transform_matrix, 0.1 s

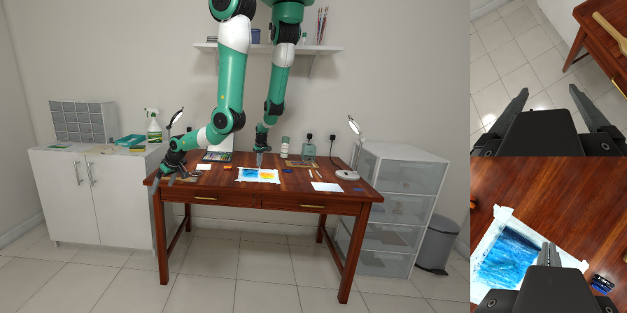R 188 -441 34, 11 -19 -97, -55 -83 10, 2. L 330 200 83, 48 0 -88, 0 -100 0, 80. Base. Camera -379 781 517, 49 -81 -31, -85 -53 4
right matrix: 0.826 -0.551 0.113 0.188 -0.526 -0.828 -0.195 -0.441 0.201 0.101 -0.974 0.034; gripper: 0.002
left matrix: 0.877 0.000 0.480 0.330 0.000 -1.000 0.000 0.200 0.480 0.000 -0.877 0.083; gripper: 0.080
base: 0.000 0.000 0.000

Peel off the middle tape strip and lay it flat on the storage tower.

right matrix: 0.928 -0.357 0.105 0.189 -0.334 -0.924 -0.187 -0.439 0.164 0.139 -0.977 0.033; gripper: 0.005
